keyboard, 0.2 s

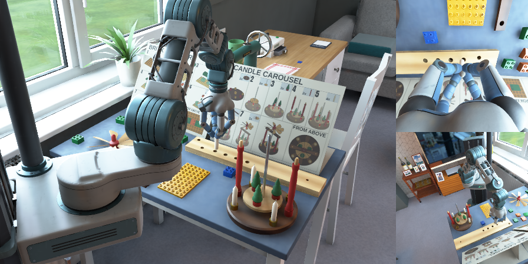R 67 657 1149, 0 100 0, -19 0 98, 7, tips 0 -12 156, 13 0 157, 0 14 157, -13 0 156. Base. Camera 757, 0 50 87, 100 0 0

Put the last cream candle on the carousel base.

> d19 r14 s22 q5 x7
